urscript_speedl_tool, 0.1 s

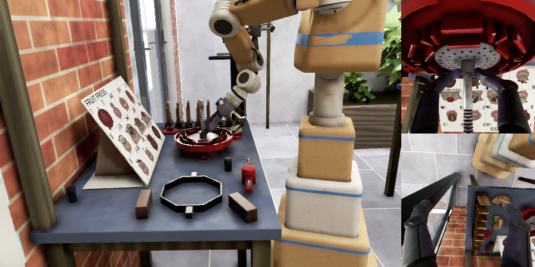R 232 164 1470, 0 100 0, -4 0 -100, 126, tips 0 -74 146, 0 74 147. L -9 366 1099, -68 73 5, -6 1 -100, 19, tips 0 18 146, 0 -18 146. Base. Camera 441, -2 32 95, 100 5 0

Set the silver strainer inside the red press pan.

speedl(in_tool([0.000, 0.000, 0.000, 0.00, 0.00, 0.00]), a=5) # right
rq_move(0) # right
set_thumb([0.000, 0.000, 0.000]) # right
set_index([0.000, 0.000, 0.000]) # right
speedl(in_tool([-0.042, -0.001, -0.042, 0.03, 0.01, 0.04]), a=5) # left
rq_move(205) # left
set_thumb([0.000, 0.022, -0.002]) # left
set_index([0.000, -0.020, -0.002]) # left
set_base([0.000, 0.000, 0.00])
